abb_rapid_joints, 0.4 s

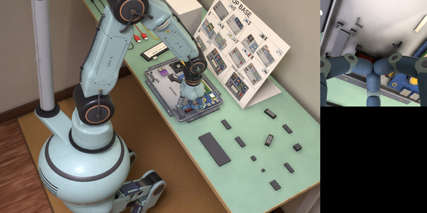R joints 24 7 131 9 31 -16, 294 -142 18, 0 0 -100, 96 -27 0, 3, tips 0 -10 132, 8 4 132, -8 4 131. Torso joints 153. Base. Camera -447 -752 1199, 43 46 -78, 73 -69 0
MoveAbsJ [24.4,7.0,131.5,8.8,31.2,-15.9], vmax, fine, tool0;
g_MoveTo 2.9;
Set_thumb [0.0,-10.3,132.0];
Set_index [8.3,4.3,131.8];
Set_middle [-7.7,4.3,131.4];
Set_torso [152.7];
Set_base [0.0,0.0,0.0];

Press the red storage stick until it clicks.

MoveAbsJ [24.3,7.7,131.7,9.0,30.3,-16.1], vmax, fine, tool0;
g_MoveTo 4.8;
Set_thumb [0.0,-11.0,132.4];
Set_index [9.3,4.9,132.4];
Set_middle [-8.6,5.0,132.1];
Set_base [0.0,-0.2,0.0];
